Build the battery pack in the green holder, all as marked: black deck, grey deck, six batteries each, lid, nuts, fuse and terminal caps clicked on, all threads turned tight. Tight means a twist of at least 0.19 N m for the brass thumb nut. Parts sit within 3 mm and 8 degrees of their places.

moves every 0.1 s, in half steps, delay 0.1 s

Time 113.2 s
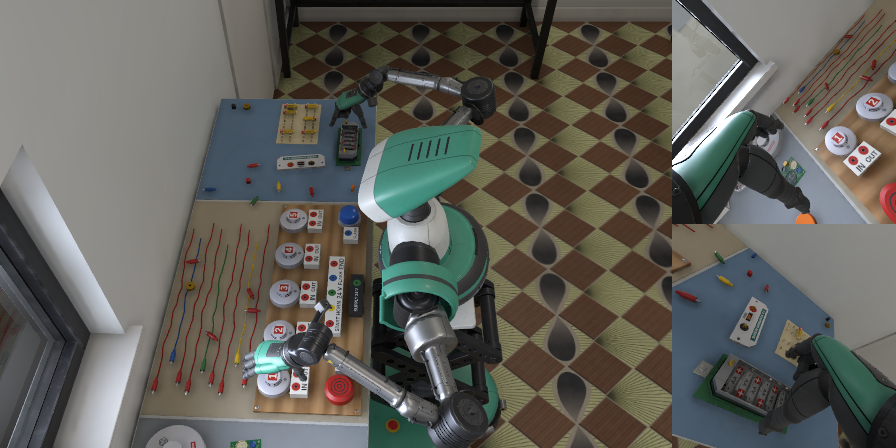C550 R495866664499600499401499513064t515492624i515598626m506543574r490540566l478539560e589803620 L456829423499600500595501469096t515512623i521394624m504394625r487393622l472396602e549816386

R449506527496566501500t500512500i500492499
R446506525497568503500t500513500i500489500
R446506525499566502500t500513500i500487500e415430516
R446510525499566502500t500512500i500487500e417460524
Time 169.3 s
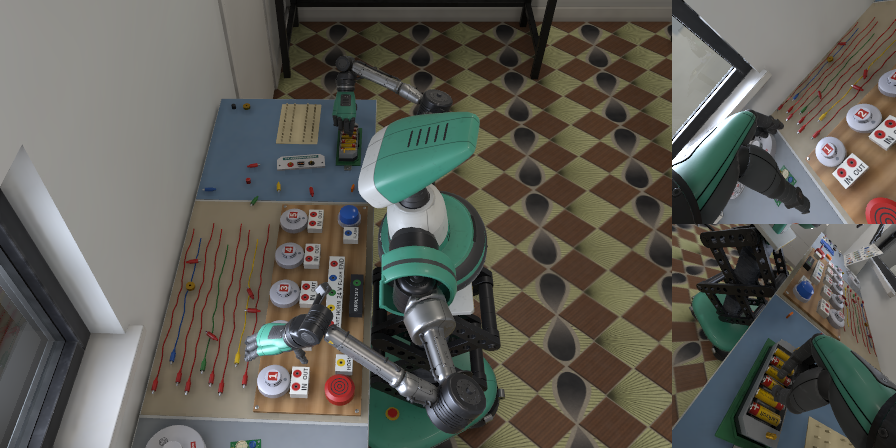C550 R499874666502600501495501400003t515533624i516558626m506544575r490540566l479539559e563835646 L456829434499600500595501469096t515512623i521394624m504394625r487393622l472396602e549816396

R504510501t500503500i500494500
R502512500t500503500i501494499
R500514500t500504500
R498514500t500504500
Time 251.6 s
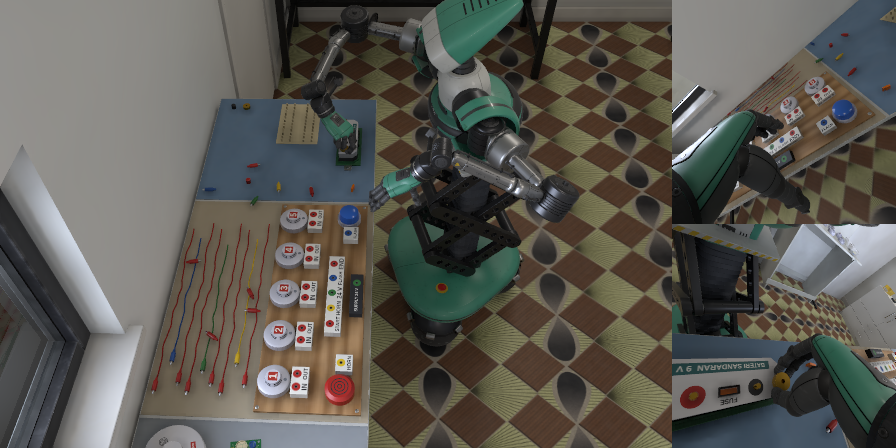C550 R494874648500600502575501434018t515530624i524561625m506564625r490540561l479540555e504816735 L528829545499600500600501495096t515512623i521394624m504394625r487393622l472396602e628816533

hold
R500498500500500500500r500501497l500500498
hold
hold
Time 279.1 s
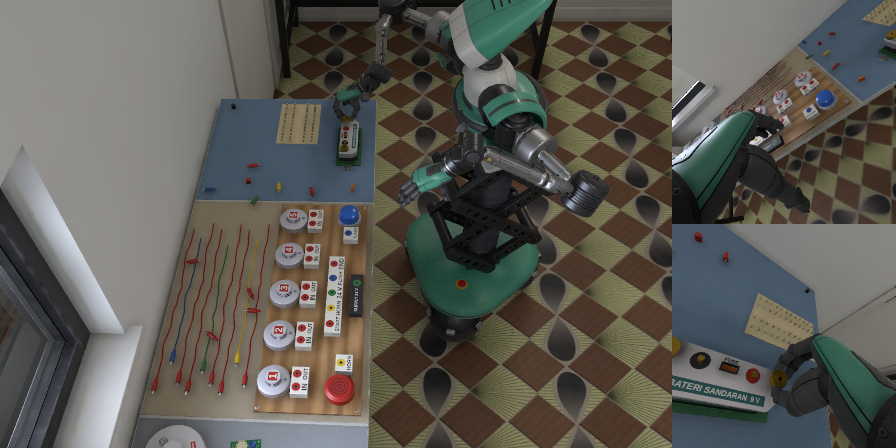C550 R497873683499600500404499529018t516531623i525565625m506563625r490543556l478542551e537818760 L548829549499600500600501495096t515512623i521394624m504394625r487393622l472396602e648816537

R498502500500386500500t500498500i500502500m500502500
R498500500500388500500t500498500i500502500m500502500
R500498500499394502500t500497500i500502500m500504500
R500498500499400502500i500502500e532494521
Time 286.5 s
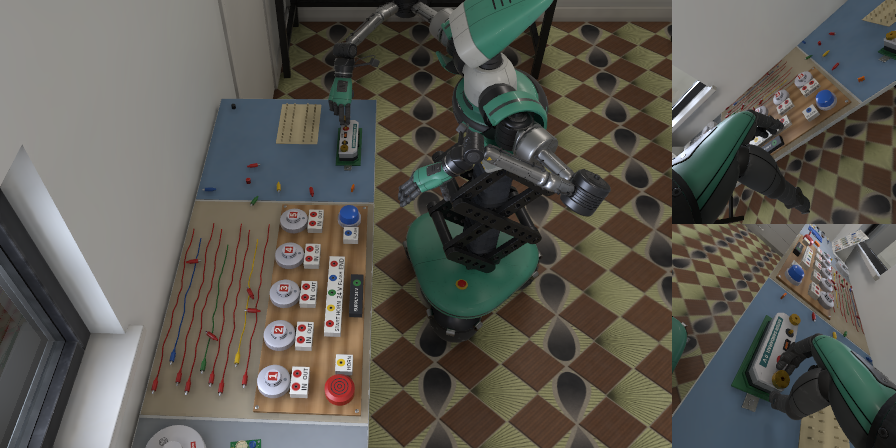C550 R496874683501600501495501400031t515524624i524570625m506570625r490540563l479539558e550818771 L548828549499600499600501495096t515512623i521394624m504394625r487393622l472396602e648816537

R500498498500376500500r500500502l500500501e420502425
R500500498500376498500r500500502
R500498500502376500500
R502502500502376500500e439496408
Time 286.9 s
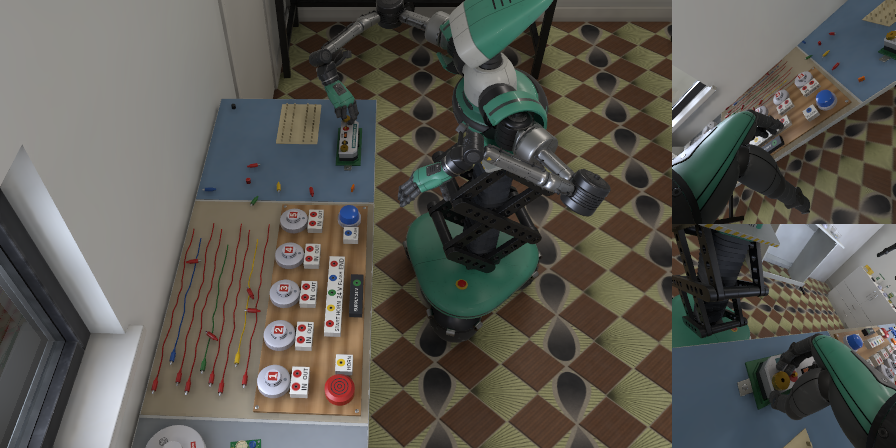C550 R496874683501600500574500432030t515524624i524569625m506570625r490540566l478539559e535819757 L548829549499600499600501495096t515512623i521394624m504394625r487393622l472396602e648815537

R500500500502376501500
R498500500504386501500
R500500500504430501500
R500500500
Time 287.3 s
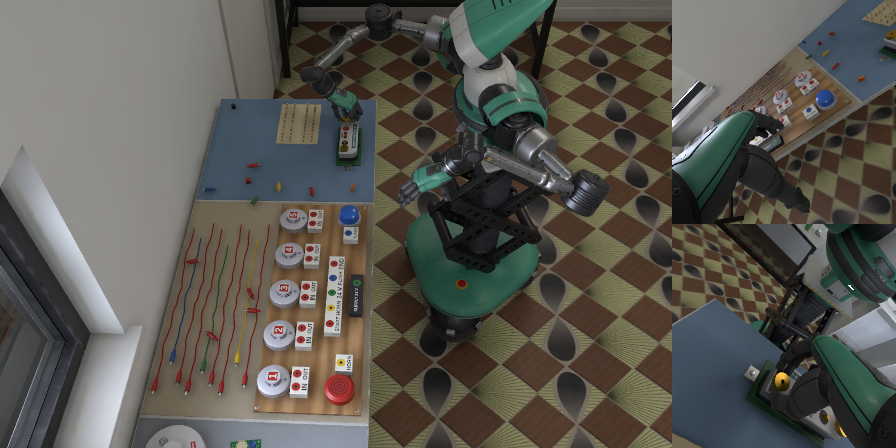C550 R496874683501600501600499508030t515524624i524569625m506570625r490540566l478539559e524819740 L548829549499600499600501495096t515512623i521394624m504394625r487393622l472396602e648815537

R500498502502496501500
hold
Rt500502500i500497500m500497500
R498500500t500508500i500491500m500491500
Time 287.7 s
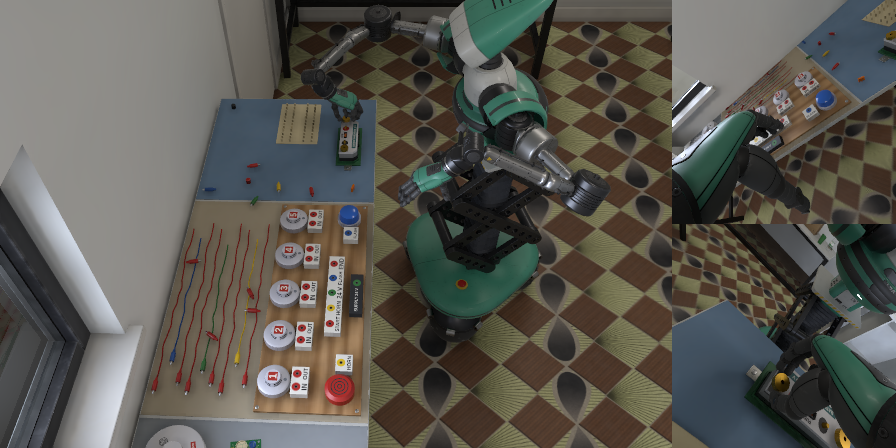C550 R496873683500600502599500512030t515524624i524569625m506570625r490540566l478539559e523819737 L548829549499600499600501495096t515512623i521394624m504394625r487393622l472396602e648815537

R498500500500502500500t500511500i500488500m500488500
R500500502500504500500t500503500i500497500m500498500
R500500502500508500500t500504499i499500499m500498498r500500499l501500499
R498502500500522500500t501511496i499499498m499496496r500500497l501500497e508494515
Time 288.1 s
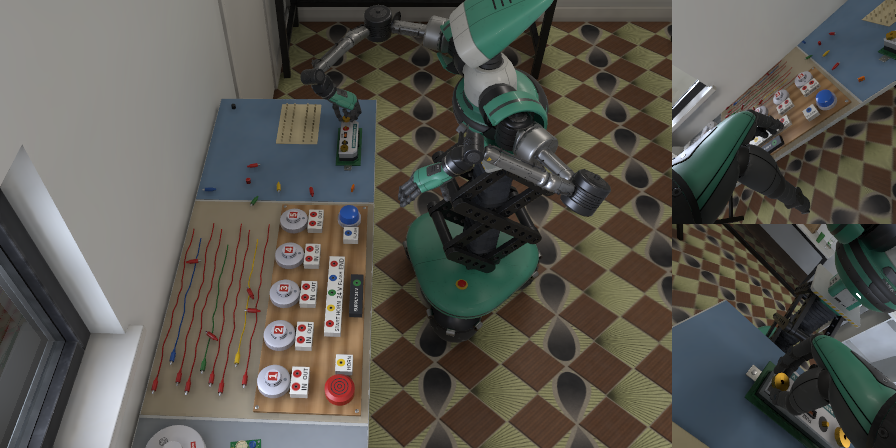C550 R496873683500600502599500511021t515528625i524562626m507564626r490540566l478539559e523819738 L548829549499600500600501495096t515512623i521394624m504394625r487393622l472396602e648815537

R498500500500542500500t502516495i499495498m499493497
R500498502500566502500i499494498r500500497
R501498504500584502500t502514496i499491498m500490497r500500497l501500498
R501498504499592502500t502514496l501501498e539500569
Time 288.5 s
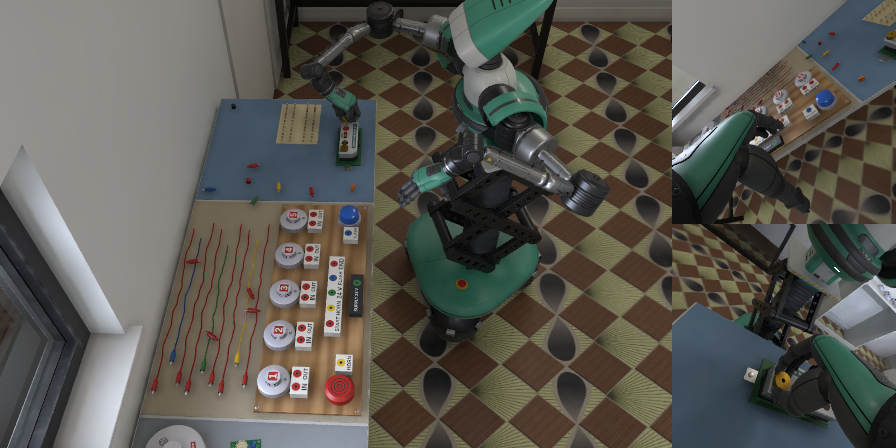C550 R496874683500600503597501475018t515531624i523563625m506565625r490540563l479539557e525818742 L548829549499600500600501495096t515512623i521394624m504394625r487393622l472396602e648816537

R500500502499594502500i499492498r500500497l501501498
R499498504499594502500r500500497l500500498
R499498504500594502500e558496570
R499500504500594500500r500501497l500500498
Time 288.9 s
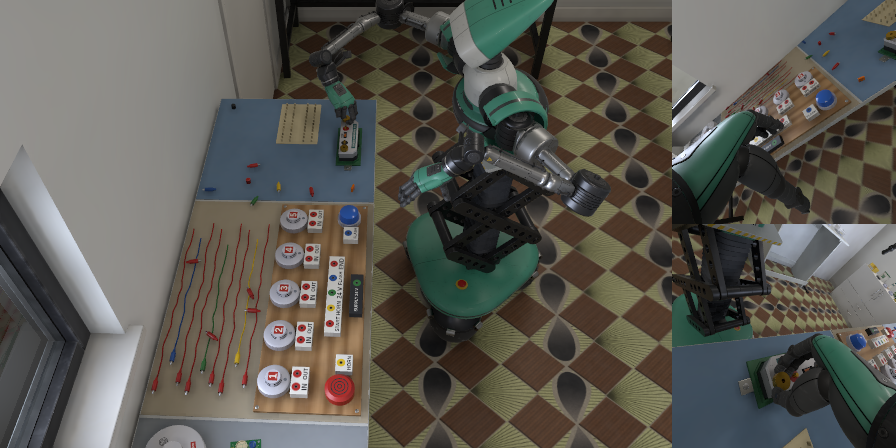C550 R496874683500600503560502420018t514531624i524562625m506565626r490540559l479540554e534819756 L548829549499600500600501495096t515512623i521394624m504394625r487393622l472396602e648815537

R499500504499594502500
R499500506499594502500
R499500506499594502500r499501499l500501499
R499500504500594502500
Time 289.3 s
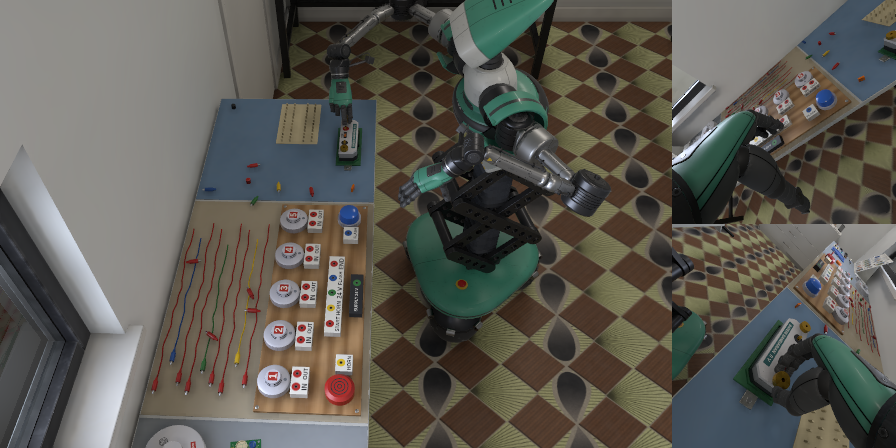C550 R496874683502600502496502400018t515532624i524563625m506565626r490541557l479540552e546818768 L548829549499600500600501495096t515512623i521394624m504394625r487393622l472396602e648815537

R499500504500594502500e537488526
R499500504500592502500i498490497r500502499l500501499
R501500504500592502500
R501500504500592502500
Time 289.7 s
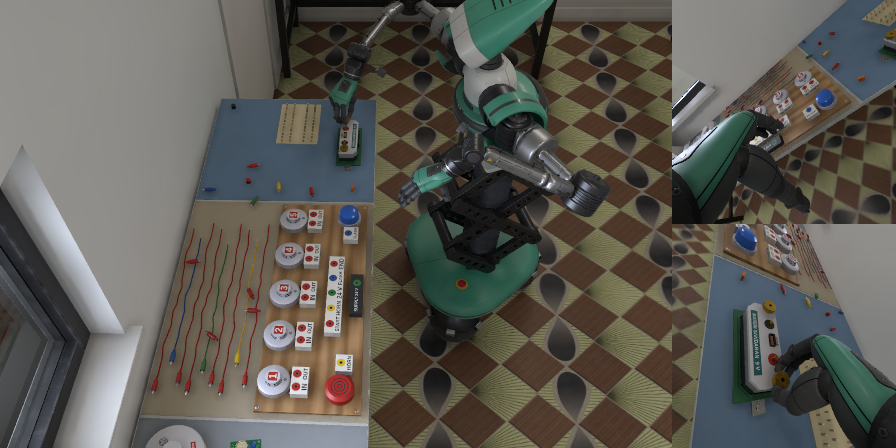C550 R496874682502600501435502424018t516532624i524564625m506565626r490542556l478541551e553817773 L548829549499600500600501495096t515512623i521394624m504394625r487393622l472396602e648816537

R501502504500594502500
R500502502502594501500
R500500502502596501500
R500500502502596501500e430490439
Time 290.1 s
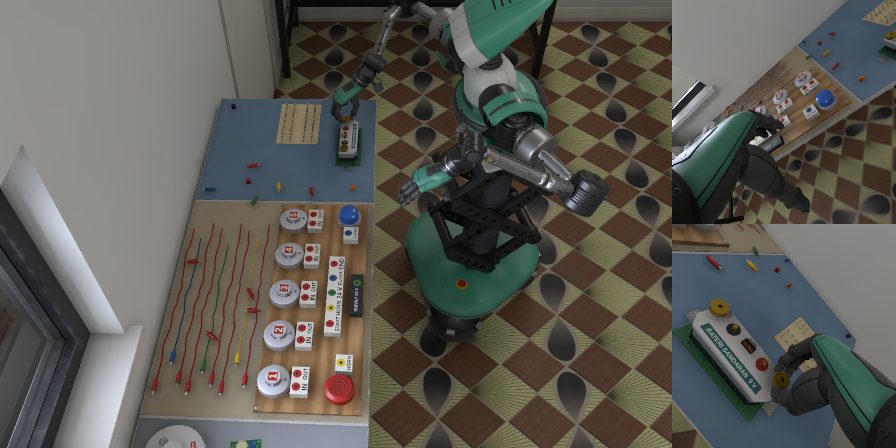C550 R496874682502600500402501480018t516531624i524564625m506565626r490543556l478542551e548817770 L548829549499600500600501495096t515512623i521394624m504394625r487393622l472396602e648816537

R500500502502588501500
R500500502502556501500
R500500502502522501500t499509498i499493498m500493497
Rt499510497
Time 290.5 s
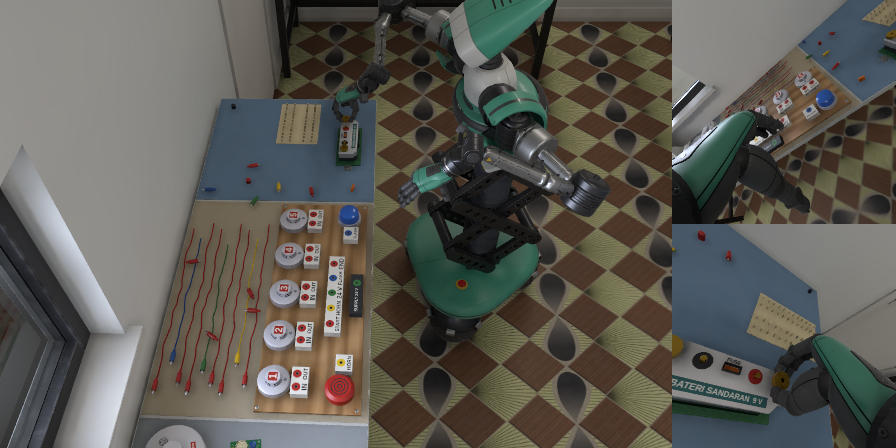C550 R496874682500600500405500531018t517531624i524563625m506564625r490543556l478542551e536816759 L547829549499600500600501495096t515512623i521394624m504394625r487393622l472396602e648815537

Rt500512497m500492497
R500500502500500500500t500514496i498492498
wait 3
R502500501500496500500t500512496i499494498m499493497
R502500501502486500500t500505499i499497499m500497499
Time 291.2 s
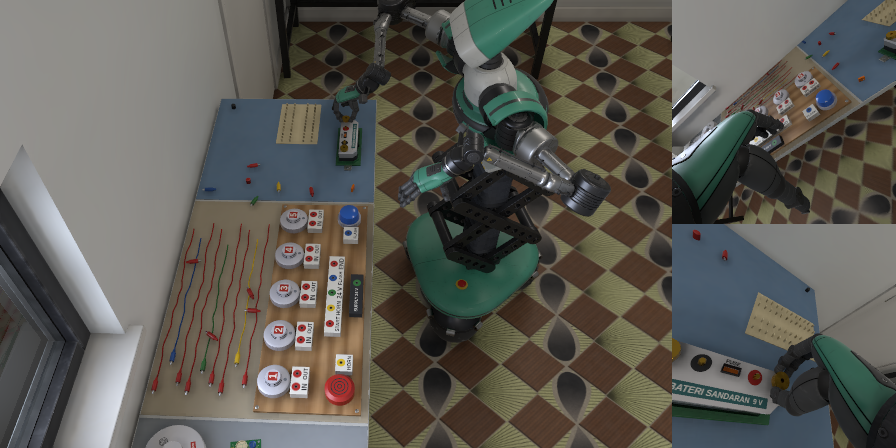C550 R496874682499600500405499532018t516530624i524563626m507564625r490543556l478542551e536816758 L548829549499600500600501495096t515512623i521394624m504394625r487393622l472396602e648815537

R501500504501446498500t500499500i500501500m500501500
R501500504500404498500i500501500
R503498503498388500500t499498500i500502500m500502500
R502498501499390502500t499498500i500502500m500502500
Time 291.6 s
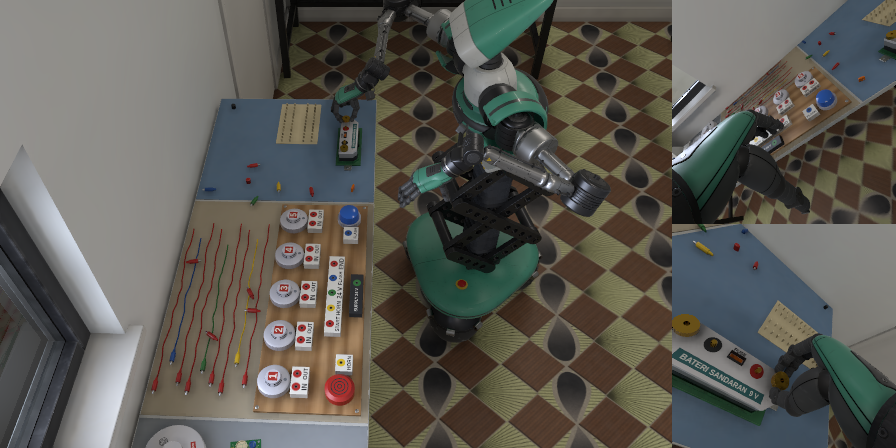C550 R496874682501600501400501497021t517528624i524565626m507565626r490543556l478542551e543817766 L548829549499600500600501495096t515512623i521394624m504394625r487393622l472396602e648815537

R500498500499398502500t499496500i500504500m500505500
R498496500499404502500i500504499r500499502l500499501e532496521
R498496500499408502500i499503499r500498506l501498505
R498496500496410501500t499499500r500498505l500498504
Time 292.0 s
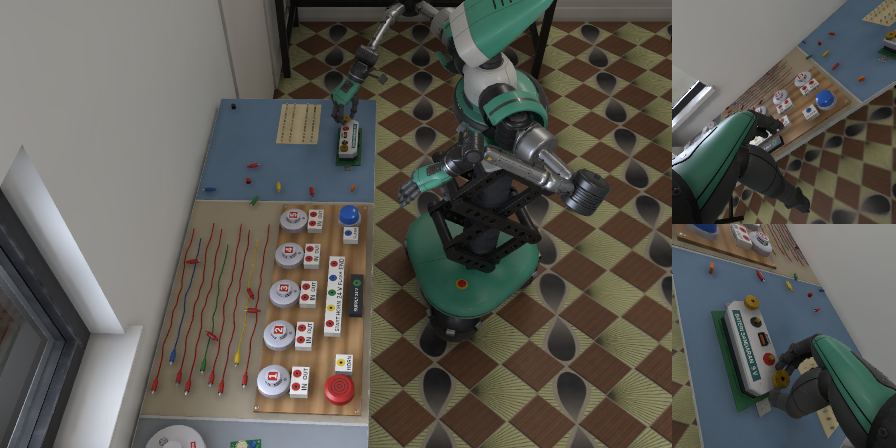C550 R497874682501600501428502431029t516525624i524569626m507569626r490543556l478541551e554818773 L548829549499600500600501495096t515512623i521394624m504394625r487393622l472396602e648815537

R498498500498410500500i500499500r500497505
R496498501498406500500r500498503l500499505
R498498500500394500500m500499500r500499503
R500498498500382500500e431500443
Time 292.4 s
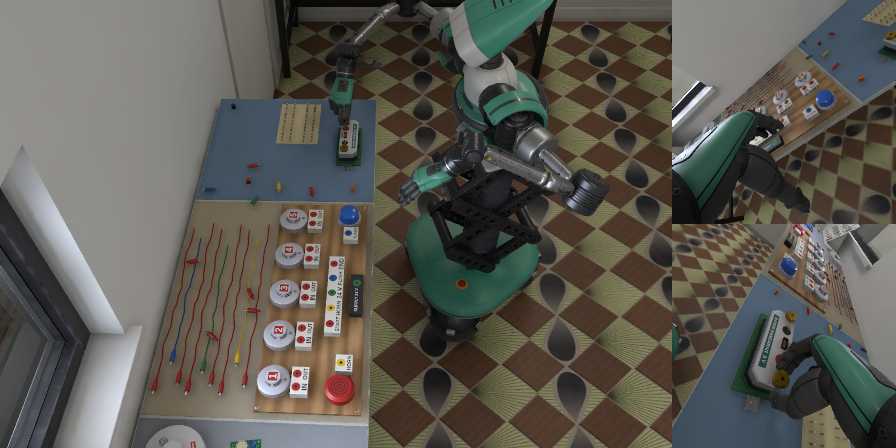C550 R496874683501600501485501401031t515524624i524570625m507570626r490539563l478539556e550818771 L548829549499600499600501495096t515512623i521394624m504394625r487393622l472396602e648815537

R500500498500376498500
R500500498500376498500r500501501
R500502500502376500500r500501501e429500410
R500500500502376500500r500501501
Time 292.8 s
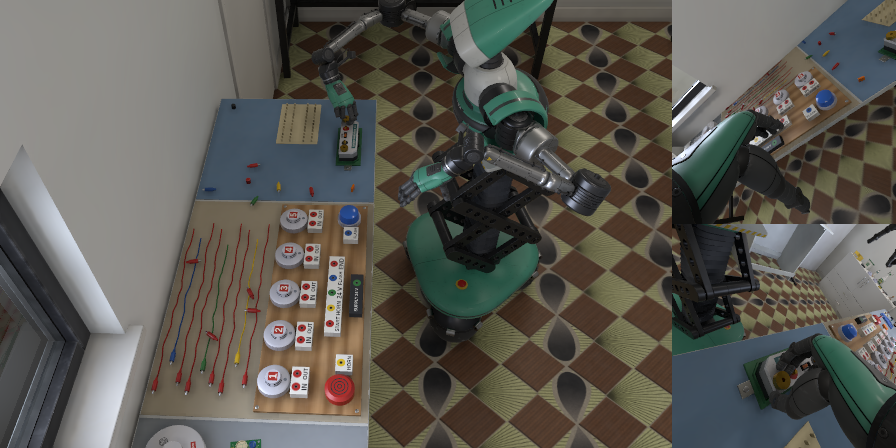C550 R496874683501600501566500425030t515524624i524569625m507569626r490539565l478539559e535819757 L548829549499600499600501495096t515512623i521394624m504394625r487393622l472396602e648815537

R500498500502376500500r500500501e450492411
R500498498502388501500r500500501
R498500500504430501500
hold
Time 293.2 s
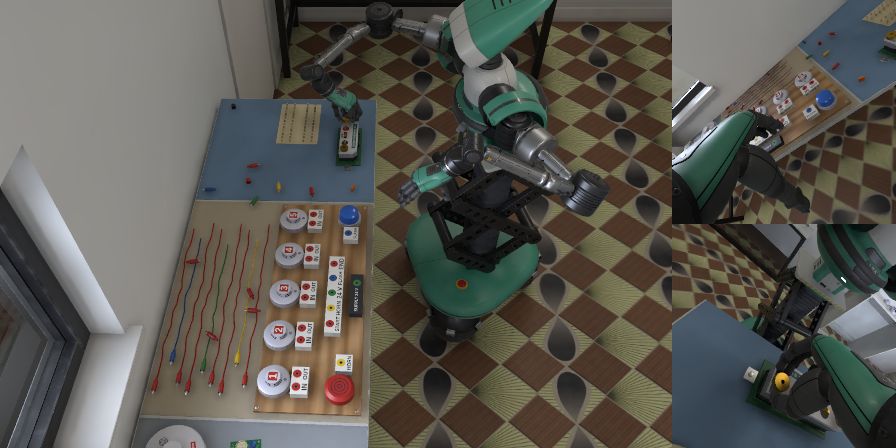C550 R496874683501600501600499501030t515524624i524569625m507569626r490540566l478539559e524818740 L548829549499600500600501495096t515512623i521394624m504394625r487393622l472396602e648815537

R499500502502496501500
hold
Rt500503500i500498500m500496500
Rt500509500i500492500m500491500
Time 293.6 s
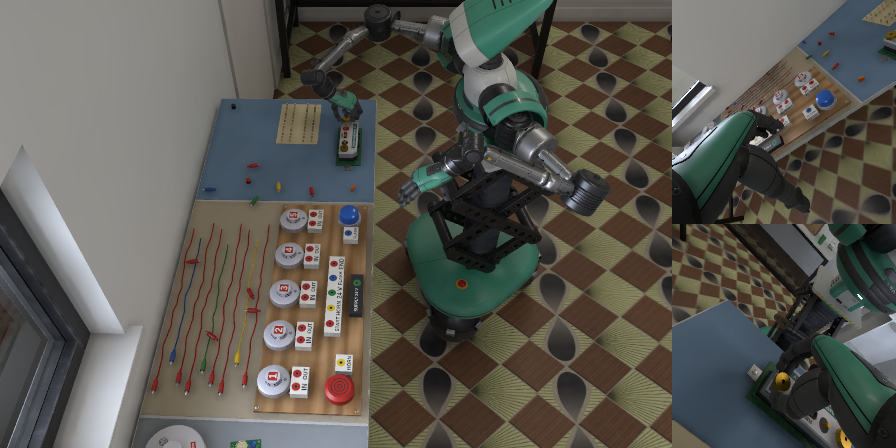C550 R496874683500600502599499513030t515524624i524569625m507569626r490540566l478539559e523818737 L548829549499600499600501495096t515512623i521394624m504394625r487393622l472396602e648815537

R500500500500502500500t500512500i500489500m500489500
R500500502500504500500t500507500i500493500m500499499
R500500502500508500500t500505498i499501499m499497497r500500499
R500502500500524500500t501512495i499500498m499493496r500500497l501501498
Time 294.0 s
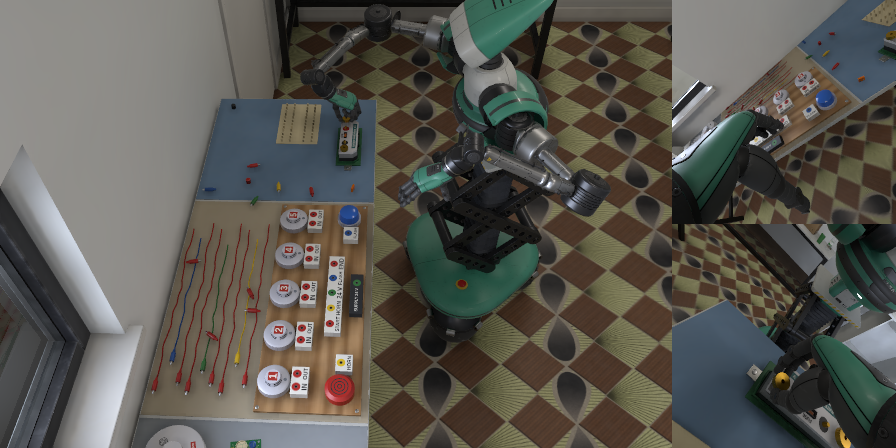C550 R496873683500600502599500511019t515529625i524562626m507564627r490540566l478539559e523818737 L548829549499600500600501495096t515512623i521394624m504394625r487393622l472396602e648815537

R500500500500542500500t501511496m499493497l501501497e510498522
R500498502500566502500t501511497i499496499m500491498r500500497
R500498502499584502500r500500497l501500498
R500498502499592502500t501511497m500490497r500500497l501500498e539502569
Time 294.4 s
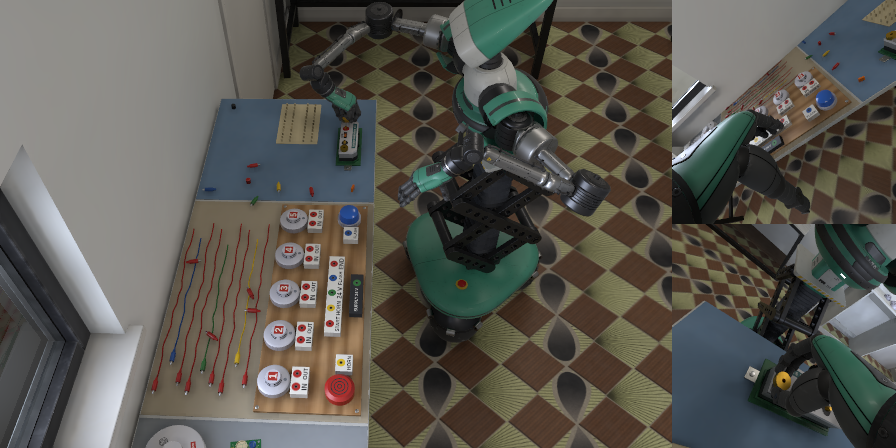C550 R496874683500600503598500482019t515531624i524563624m506565625r490540563l479540557e526818742 L548829549499600500600501495096t515512623i521394624m504394625r487393622l472396602e648815537

R499498502500594502500t501513496i499496499r500500497l500500498
R499498502500594502500t501515496i499495499m499489496r500500497l500500498
R499500504499594502500t501516495m499489495l500500498e556496569
R499500504499594502500r500501497l500501498
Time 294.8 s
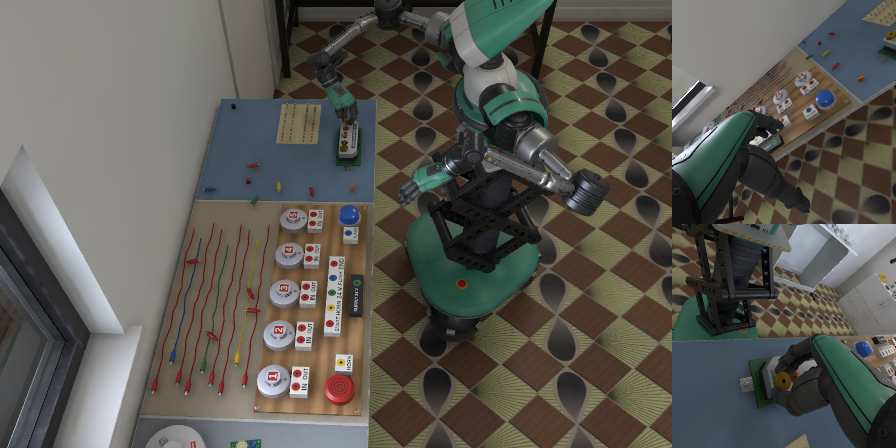C550 R496874683500600504566502425018t515531624i523563625m506565626r490540560l479540554e534819756 L548829549499600500600501495096t515512623i521394624m504394625r487393622l472396602e648815537

R499498504499594502500t501514495i499494498m500488495l500501498
R497498505499594502500
R497500505499594502500
R499500504500594502500t500513496i499493498r499501499l500501499
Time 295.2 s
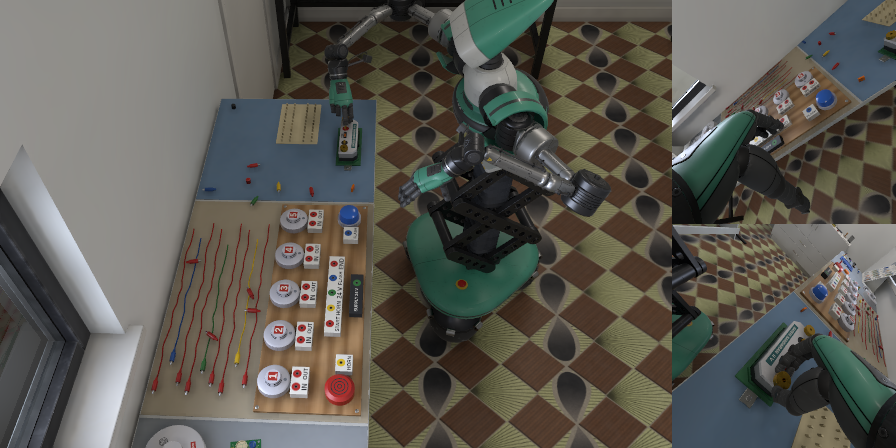C550 R496874683501600503505503400018t516532624i523563625m506566626r490541557l479541552e546818768 L548829549499600500600501495096t515512623i521394624m504394625r487393622l472396602e648815537

R499500504500594502500e537492524
R499500504500592502500
R499500504500592502500r500502499
R499500504500592502500
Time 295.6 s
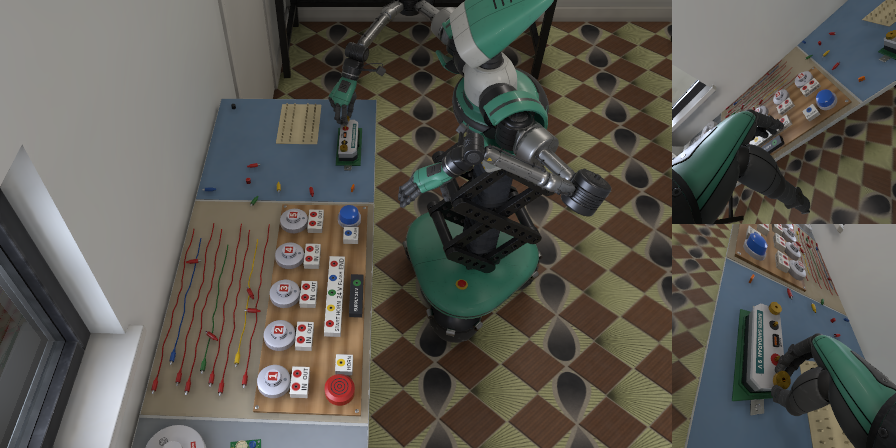C550 R497874682502600502442502419018t516532624i524564625m506566626r490542556l478542551e553817773 L548829549499600500600501495096t515512623i521394624m504394625r487393622l472396602e648815537

R499500504501594504500
R499500502501596504500e453490468
R497500503502596501500
R497500503502596501500
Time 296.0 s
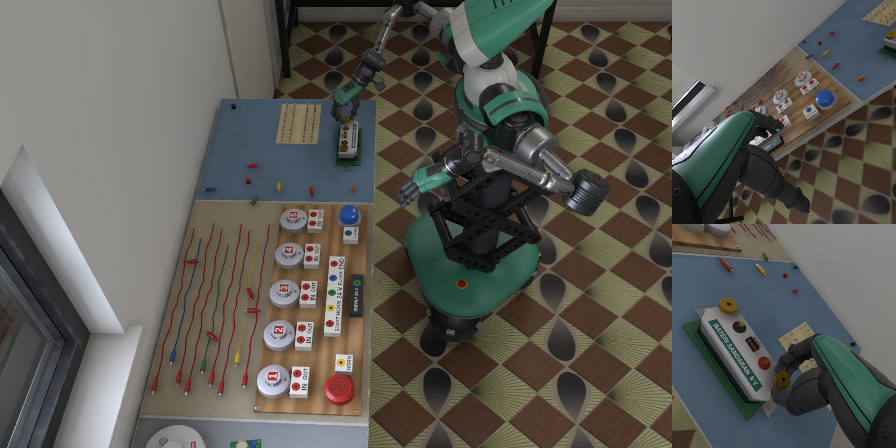C550 R497874682501600500404501472018t516532624i524563625m506565626r490543556l478542551e548816770 L548829549499600500600501495096t515512623i521394624m504394625r487393622l472396602e648815537

R499500502502590501500
R499500504502558501500t498514495i499494498e456492453
Rt497512496i499496498m500490496
Rt498514496i499495499m500490496
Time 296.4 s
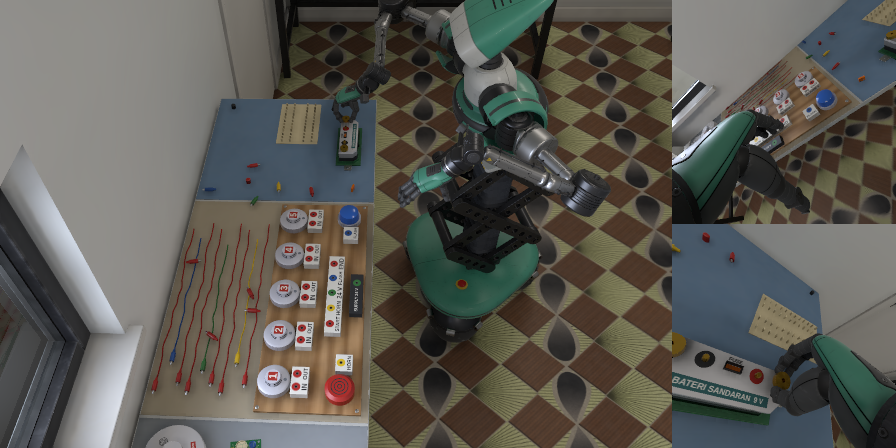C550 R496874682500600500404500529018t516531624i524562625m506564626r490543556l478542551e536815758 L548829549499600500600501495096t515512623i521394624m504394625r487393622l472396602e648815537

Rt498516495
R500500502500500500500i499495499
hold
hold
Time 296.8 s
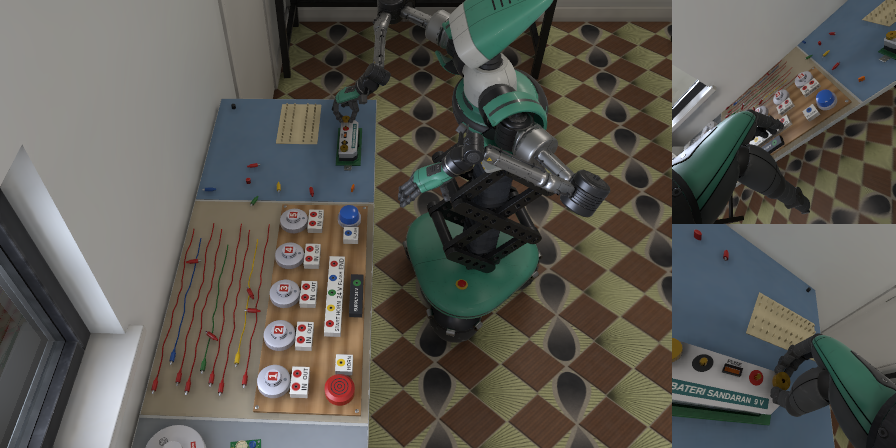C550 R496874682500600500405500532018t516530624i524562625m507564625r490543556l478542551e535815758 L548829549499600500600501495096t515512623i521394624m504394625r487393622l472396602e648816537

hold
R500500502500500500500
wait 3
Rt498515496
R501500504502496500500t499507498i500498499m499495498
R501500506502486500500t500499500i500501500m500500501
R501500506502446500500m500501500
